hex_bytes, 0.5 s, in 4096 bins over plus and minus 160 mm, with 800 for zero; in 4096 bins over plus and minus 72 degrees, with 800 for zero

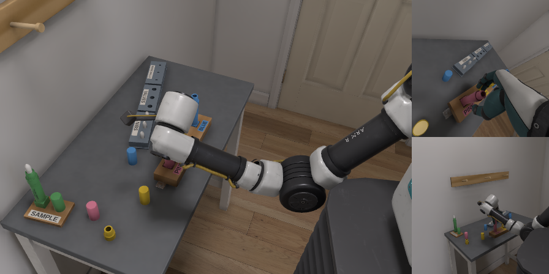R -59 715 691, 1 100 1, -14 0 99, 40, tips 13 19 124, 24 74 125, 7 74 125, -10 41 61, -21 40 55. Base. Camera 833, 4 71 71, 100 -5 0

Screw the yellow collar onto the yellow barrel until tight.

7FE8016728008008009898008008008008008008008008008018058227FD80080C800800800
